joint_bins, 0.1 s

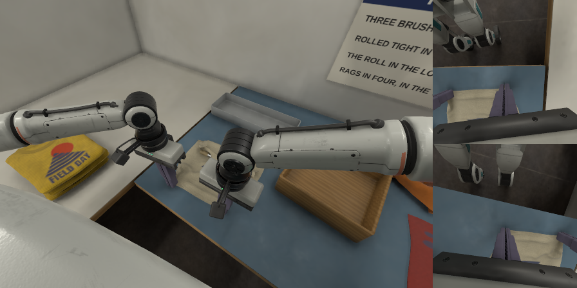R joints 93 -6 -112 92 91 -63 -78, 351 110 16, 2 9 -100, 8 99 9, 2. L joints 43 67 -57 121 74 -85 -133, 359 282 16, -1 -9 -100, 4 99 -9, 2. Torso joints 373. Base. Head 25 48. Camera 142 34 520, 61 28 -74, 42 -91 0

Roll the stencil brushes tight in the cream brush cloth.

130 132 129 134 123 132 140 7 127 133 132 129 135 133 131 7 128 128 128 128 128 128
